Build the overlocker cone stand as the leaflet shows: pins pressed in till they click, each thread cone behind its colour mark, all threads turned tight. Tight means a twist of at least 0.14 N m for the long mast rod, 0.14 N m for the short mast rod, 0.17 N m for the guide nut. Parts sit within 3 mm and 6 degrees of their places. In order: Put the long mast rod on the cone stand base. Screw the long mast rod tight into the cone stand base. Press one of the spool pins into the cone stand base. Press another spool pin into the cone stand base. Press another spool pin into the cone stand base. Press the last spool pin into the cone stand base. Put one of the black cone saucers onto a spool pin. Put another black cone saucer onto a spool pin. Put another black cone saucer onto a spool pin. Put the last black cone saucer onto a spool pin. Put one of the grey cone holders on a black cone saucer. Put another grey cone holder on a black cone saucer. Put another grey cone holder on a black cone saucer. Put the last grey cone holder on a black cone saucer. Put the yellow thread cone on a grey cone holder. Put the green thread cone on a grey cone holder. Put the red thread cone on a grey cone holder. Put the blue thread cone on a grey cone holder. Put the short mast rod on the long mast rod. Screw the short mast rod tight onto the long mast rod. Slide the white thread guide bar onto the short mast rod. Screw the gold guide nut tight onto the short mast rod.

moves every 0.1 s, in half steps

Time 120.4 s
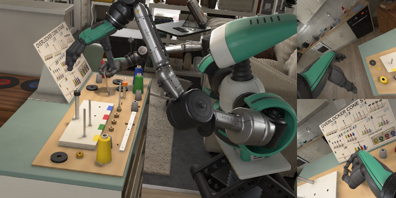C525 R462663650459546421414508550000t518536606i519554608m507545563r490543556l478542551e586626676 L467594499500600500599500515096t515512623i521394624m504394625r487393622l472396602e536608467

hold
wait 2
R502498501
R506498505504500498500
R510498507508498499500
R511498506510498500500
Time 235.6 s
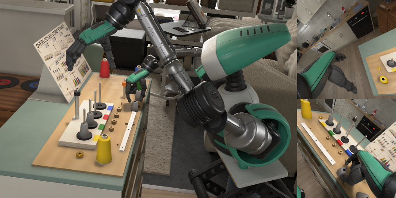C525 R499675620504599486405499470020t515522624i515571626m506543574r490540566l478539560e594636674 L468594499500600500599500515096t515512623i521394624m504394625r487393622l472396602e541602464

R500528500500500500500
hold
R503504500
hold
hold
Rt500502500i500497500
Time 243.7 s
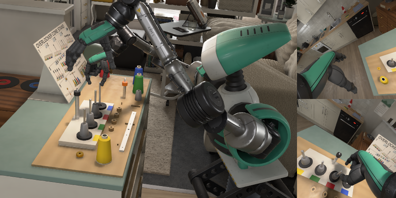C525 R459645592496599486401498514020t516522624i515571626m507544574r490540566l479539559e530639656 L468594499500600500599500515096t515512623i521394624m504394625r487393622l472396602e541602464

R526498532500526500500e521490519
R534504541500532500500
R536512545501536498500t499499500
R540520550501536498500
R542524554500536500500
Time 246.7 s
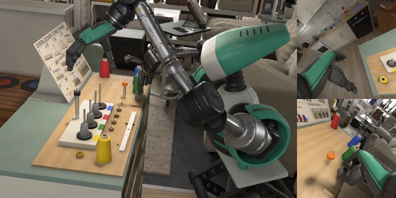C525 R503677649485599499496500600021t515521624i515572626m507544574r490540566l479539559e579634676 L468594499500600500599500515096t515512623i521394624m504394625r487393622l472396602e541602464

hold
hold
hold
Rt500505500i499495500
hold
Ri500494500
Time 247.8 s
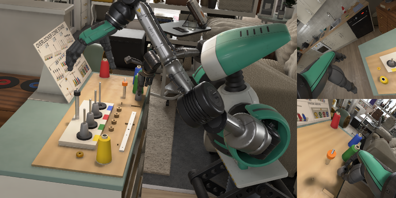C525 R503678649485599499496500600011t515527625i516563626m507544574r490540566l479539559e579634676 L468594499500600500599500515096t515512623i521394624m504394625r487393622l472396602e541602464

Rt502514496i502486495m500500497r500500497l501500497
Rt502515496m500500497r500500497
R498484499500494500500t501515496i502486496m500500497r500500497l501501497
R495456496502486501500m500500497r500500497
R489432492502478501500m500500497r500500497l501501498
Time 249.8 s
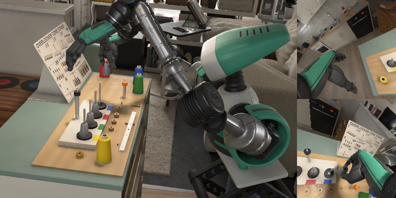C525 R467635618493599487411499547010t516528624i515562625m507545562r490542556l478542551e539640663 L468594499500600500599500515096t515512623i521394624m504394625r487393622l472396602e541603464

R464508468500470503500
R473526477499474502500
R484530485499480502500
hold
hold
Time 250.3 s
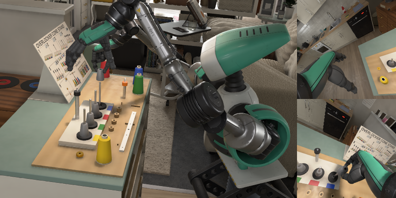C525 R462640613494599487405498531010t516528624i515562625m507545562r490542556l478542551e537642662 L467594499500600500599500515096t515512623i521394624m504394625r487393622l472396602e541603464

hold
hold
R500512503
R500528503
R502542501
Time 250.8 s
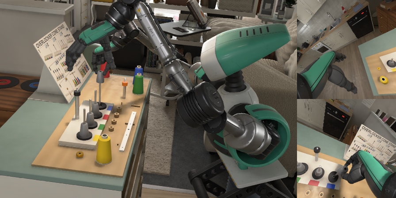C525 R462644614494599487405498531010t516528624i515562625m507545562r490542556l478542551e539643663 L468594499500600500599500515096t515512623i521394624m504394625r487393622l472396602e541603464

R501550498
R502564501t499514496r499501499
R502578501
R502584501
R500578500
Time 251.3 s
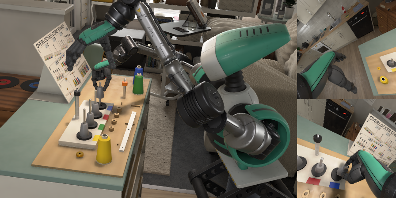C525 R462662614494599487405498531010t514529624i515563626m507545562r490543556l478542551e546646667 L468594499500600500599500515096t515512623i521394624m504394625r487393622l472396602e541603464

R501560498
R501542498
R502522501
hold
hold
Rt502514496
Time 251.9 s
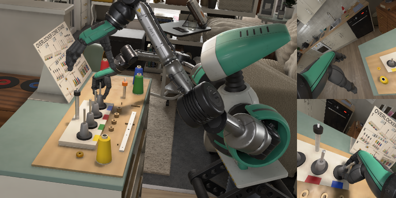C525 R462670614494599487405498531010t514529624i515563626m507545562r490543556l478542551e549647669 L468594499500600500599500515096t515512623i521394624m504394625r487393622l472396602e541603464

Rt501511497i502489497
Rt500504499i500496499
Rt500499500i500501500
Rt500499500i500501500
Rt500498500i500501500
Rt500497500i500502500
Rt500494500i500507500m500500502r500499501l500499501
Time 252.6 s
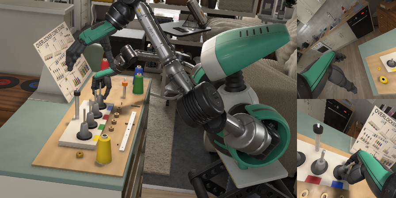C525 R462670614494599487405498531014t514526624i515566626m507545562r490543556l478542551e549647669 L468594499500600500599500515096t515512623i521394624m504394625r487393622l472396602e541603464

Ri500507499m500499506r500499502l500500503
Rt500498500i500504499r500498506l500499504
Ri500501500m499500506r500499504l501497504
Rm499500506r501498504l501498505
Rr500498503
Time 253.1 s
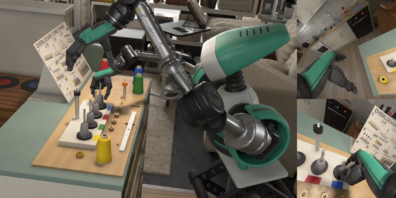C525 R462670614494599487405498531021t514522624i515572626m506544570r490540561l478539556e549647669 L468594499500600500599500515096t515512623i521394624m504394625r487393622l472396602e541603464

Rm500499504r500499503
Rm500500502l501500502
Rm500500501r500501502
R500494500t501497500i500502500
R500466500t501491500i500508500e492490497
R500434500
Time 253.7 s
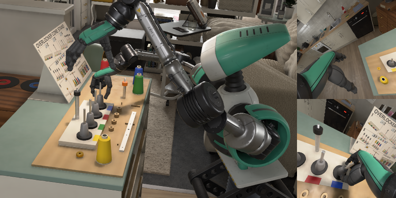C525 R462668614494599487405498531025t515519624i515575626m506544574r490540565l479539560e548646669 L467594499500600500599500515096t515512623i521394624m504394625r487393622l472396602e541603464

R500414500r500500501
R501412496501498498500
R504420475501492498500
R507436448503486500500
R512464418504480501500
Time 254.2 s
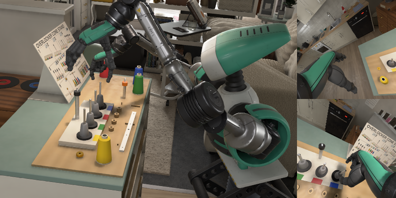C525 R463647609495599487403498526033t515514624i515580626m506544574r490540566l479539560e538644663 L467594499500600500599500515096t515512623i521394624m504394625r487393622l472396602e541602464

R516488397506474499500
R519504386506474499500e446498452
R517508385504476501500e449498448
R517508385504478501500e448498443
R519510386503478500500
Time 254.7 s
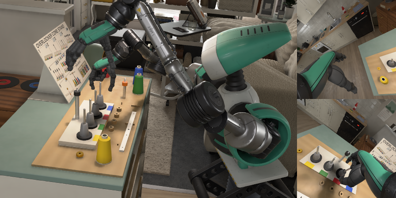C525 R467647580497600492400498505033t515514624i515580626m506544574r490540566l479539560e524644650 L468594499500600500599500515096t515512623i521394624m504394625r487393622l472396602e542602464

R519510386503478500500
R516510387504476501500
R519510386504476501500
R519510386503478500500
R519510386503478500500e468488420
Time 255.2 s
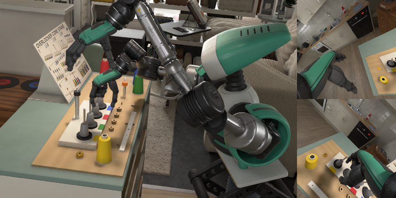C525 R471650550499600495401498484033t515514624i515580626m506544574r490540566l479539560e512643630 L468594499500600500599500515096t515512623i521394624m504394625r487393622l472396602e541602464

R518512388504478501500e475486421
R517516395504476501500
R516518407503476500500
R512530431503482500500
R507534455502488501500
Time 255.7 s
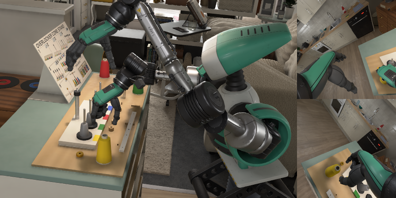C525 R475655525500600500406500465033t515514624i515580626m506544574r490540566l479539560e507642611 L468594499500600500599500515096t515512623i521394624m504394625r487393622l472396602e542602464

R503524480499494502500
R502508494
hold
hold
R500518500
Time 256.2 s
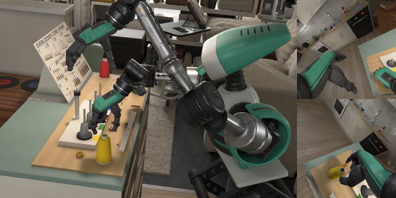C525 R475658522499600499407499462033t515514624i515580626m506544574r490540566l479539560e507644610 L468594499500600500599500515096t515512623i521394624m504394625r487393622l472396602e542602464

R500536500
R502544501
R502536501
R502522501
hold
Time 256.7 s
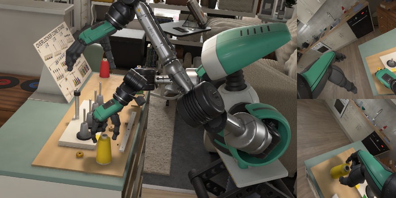C525 R475667522499600499407499462033t515514624i515580626m506544574r490540566l479539560e508649612 L467594499500600500599500515096t515512623i521394624m504394625r487393622l472396602e541602464

hold
hold
Rt500506500i500495500
hold
Ri500495500
Rt500504500i500494500
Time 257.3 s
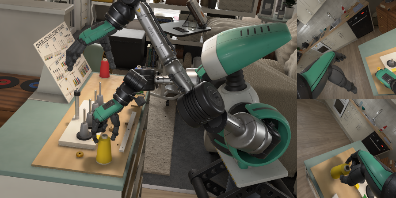C525 R475667522499600499407499462026t516519624i515575626m506544574r490540566l479539560e508649612 L468594499500600500599500515096t515512623i521394624m504394625r487393622l472396602e542602464

Rt500503500i500494500
Rt500503500i500494500
Rt500499500i500498499
R501500498t500507499i501491498m500500499r500501499l500500499
Rt501516497i502484496m500500497r500500497l500500497
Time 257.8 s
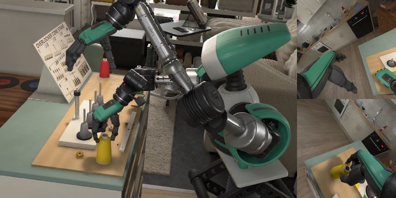C525 R475667522499600499407499462022t515520624i515571625m506544574r490540566l479539560e508649612 L467594499500600500599500515096t515512623i521394624m504394625r487393622l472396602e541602464

Rt501523494i502479494l501500497
R502484501500502500500m500500497r500500497
R500458503500504500500i503479494m500500497r500500497l501501497e496472492
R499432504500506500500m500500497r500500497e496458489
R497418508502508501500i503478494m500500497r500500497l500500498
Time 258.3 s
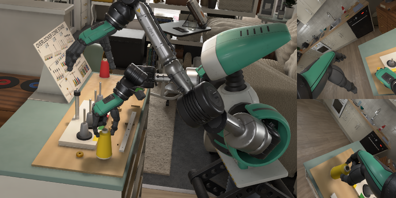C525 R475659523500600499406499465019t515522624i516570625m506544569r490540561l479540555e507644611 L467594499500600500599500515096t515512623i521394624m504394625r487393622l472396602e541602464

R490414513500510500500m500500497r500500497l500500498
R484418521500510500500
R475422533500512500500m500500497r500501498l500501498
R465424546500512500500
R456430557500512500500
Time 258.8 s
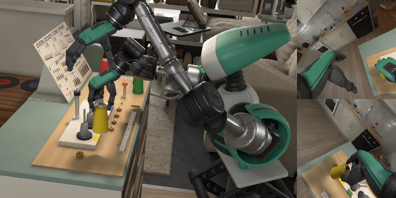C525 R470639530500600499403500474019t515522624i514570625m506544564r491540558l479540552e507633609 L467594499500600500599500515096t515512623i521394624m504394625r487393622l472396602e541602464

R452440566502512501500m500501498r499501499l500501499
R448452571502514501500
R447462570500514500500e508478529
R455480559500512500500r500501499l500501499
R467502543500508500500
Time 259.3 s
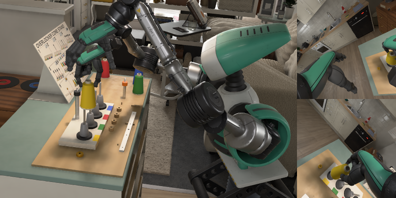C525 R457627547500600500401500485020t515522624i514570625m506545563r490541557l478542551e509628615 L467594499500600500599500515096t515512623i521394624m504394625r487393622l472396602e541602464

R479510527500506503500
hold
R500502503
hold
hold
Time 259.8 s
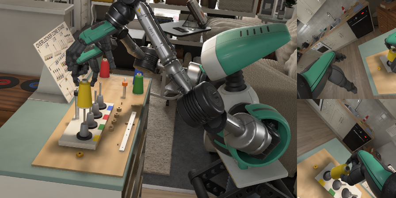C525 R455629550499600500401499488020t515522624i514570625m506545563r490542556l478542551e509629618 L468594499500600500599500515096t515512623i521394624m504394625r487393622l472396602e541602464

R500510500
R500526497
R501540498
R500548500
R500564500
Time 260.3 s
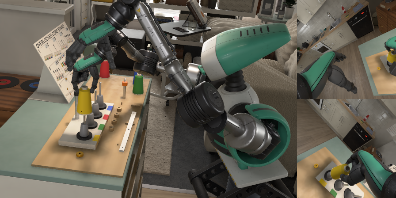C525 R454637550499600500401499488020t515522624i514570625m506545563r490542556l478542551e509634620 L467594499500600500599500515096t515512623i521394624m504394625r487393622l472396602e541602464

R502578501
R502584501e506540525
R502578501500500497500e506534522
R501560498
R501546498
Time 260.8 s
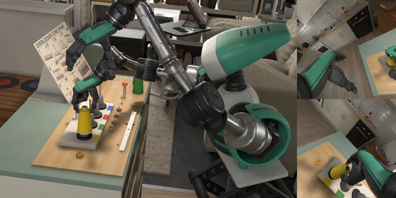C525 R455657550500600500401500488020t515522624i514570625m506545563r490542556l478542551e510644625 L468594499500600500599500515096t515512623i521394624m504394625r487393622l472396602e541603464

R500520500
hold
hold
R500502500500500500500
hold
R500500500
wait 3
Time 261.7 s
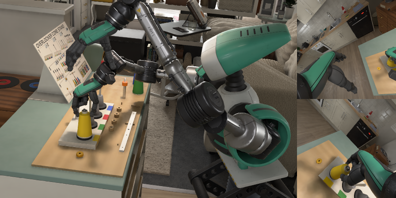C525 R454659550500600500401499488020t515522624i514570625m506545563r490542556l478542551e510645626 L468594499500600500599500515096t515512623i521394624m504394625r487393622l472396602e541602464

R500498500
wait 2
Rt500521495r500501500
Rt500520495i504479494
R500500500t500510498i502490498
Rt501500500i499500500r500499500
Rt501499500i499501500
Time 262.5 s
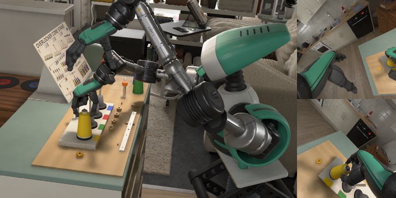C525 R454659550499600500401499488021t515521624i515571626m506545563r490543556l478542551e510645625 L468594499500600500599500515096t515512623i521394624m504394625r487393622l472396602e541602464

Rt501499500i500502500
Rt500498500i500502500
Rt500497500i500503500
Rt500493500i500507500m500499505r500498502l500499501
Rt500495500m500498507r500499506l501498505
Rt500497500m500499509r500499505l500498504
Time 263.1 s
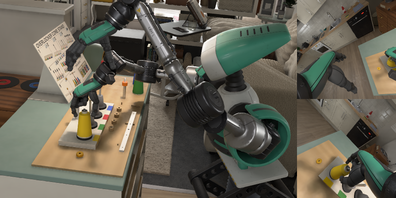C525 R454659550500600500401500488031t515514624i514578626m506543567r490540558l478541552e510645625 L467594499500600500599500515096t515512623i521394624m504394625r487393622l472396602e541602464

Rm500500506l501498506
Rm500501504r500500502
Rr500500502l501499504
Rr500500502
Rm500500501r500500502l500500501
Rr500500502
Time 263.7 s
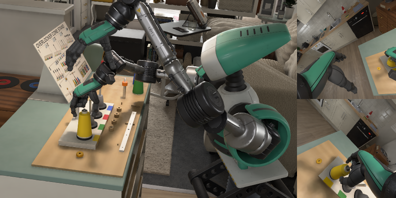C525 R454659550500600500401499488033t515514624i514579626m506544574r490540564l479539559e510645625 L468594499500600500599500515096t515512623i521394624m504394625r487393622l472396602e541602464

R502480501r500500502
R502450501
R506434515500504500500
R517438538500512500500
R528460566502522501500
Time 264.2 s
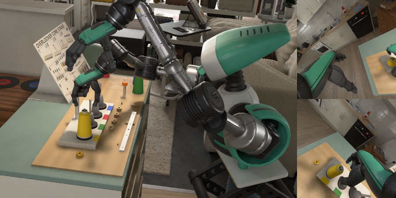C525 R456648553499600499400499492033t515514624i514579626m506544574r490540566l479539559e510640626 L468594499500600500599500515096t515512623i521394624m504394625r487393622l472396602e541602464

R536482588502528501500e524490561
R539500600501530498500e537486581
R541506604501528498500e548478589
R542510603501526498500e556482588
R542510603501524498500e559496580
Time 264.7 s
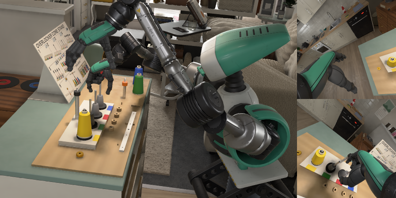C525 R466647578498600500401498516033t515514624i514579626m506544574r490540566l479539559e521637645 L467594499500600500599500515096t515512623i521394624m504394625r487393622l472396602e541603464

R542508603501524498500e563504573
R542512603501524498500
R541512604501524498500
R541514604500526497500
R541510604501526498500
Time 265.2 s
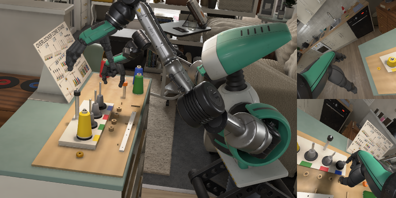C525 R477650605499600500407499537033t515514624i514579626m506544574r490540566l479539559e539638663 L468594499500600500599500515096t515512623i521394624m504394625r487393622l472396602e542602464

R542510603501524498500
R542508600501524498500
R541508602501524498500
R541510602501524498500
R541510602500524500500
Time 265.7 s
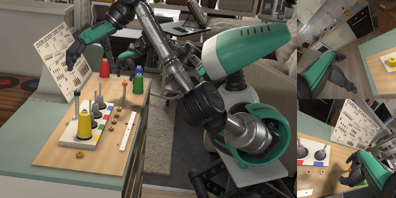C525 R488653632499600500418499557033t515514624i514579626m506544574r490540566l479539559e564638674 L468594499500600500599500515096t515512623i521394624m504394625r487393622l472396602e542602464

R541510602500524500500e597498514
R542508603500524500500
R541510602501526498500
R539510600501526498500
R536514588500524500500
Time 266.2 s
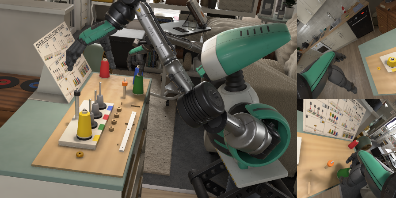C525 R498656659500600500432500574033t515514624i514579626m506544574r490540566l479539559e588637675 L468594499500600500599500515096t515512623i521394624m504394625r487393622l472396602e541602464

R528518569502518501500
R517514541502512501500
R508506516
hold
R500500500
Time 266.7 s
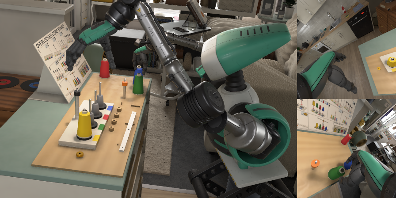C525 R503658668499600500440499580033t515514624i514579626m506544574r490540566l479539559e596636674 L467594499500600500599500515096t515512623i521394624m504394625r487393622l472396602e541602464

hold
R500510500
R500528500
R500538500
R501540498e508504499
